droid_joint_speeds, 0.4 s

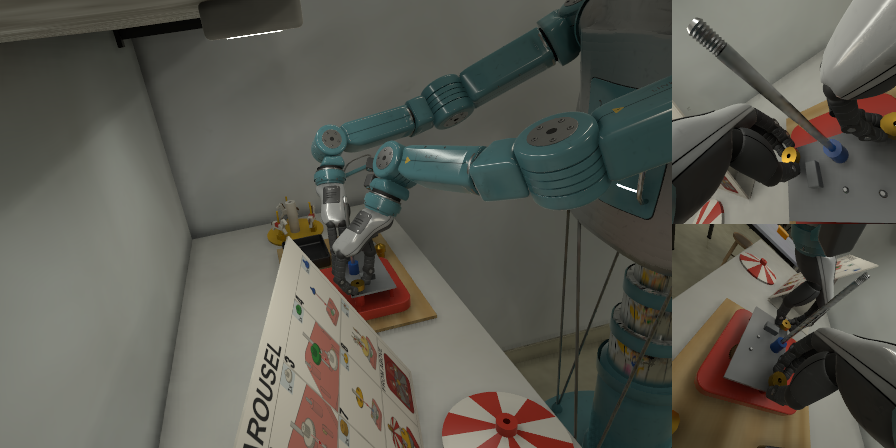R joints 65 16 -51 42 84 -70 -69, 595 -135 880, 0 0 -100, 19 98 0, 19, tips 16 30 125, 24 63 125, 6 63 125. L joints 73 -7 -87 53 31 -83 97, 580 -11 881, 0 0 -100, -86 -51 0, 18, tips 14 -30 124, 24 -64 125, 6 -63 125. Torso joints 346. Base. Camera 624 678 1338, -3 -90 -44, -99 9 -13

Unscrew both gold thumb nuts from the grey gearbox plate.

[-0.37, 0.33, 0.05, 1.05, -0.82, 0.46, 1.82, 0.75, 0.000, -0.018, 0.000, 0.000, 0.013, 0.000, 0.000, 0.013, 0.000, 0.08, 0.47, -0.16, 0.63, 0.13, 0.62, -0.77, 0.75, -0.002, 0.017, 0.003, 0.001, -0.012, 0.002, 0.000, -0.012, 0.003, -0.002, 0.000, 0.000, 0.000]
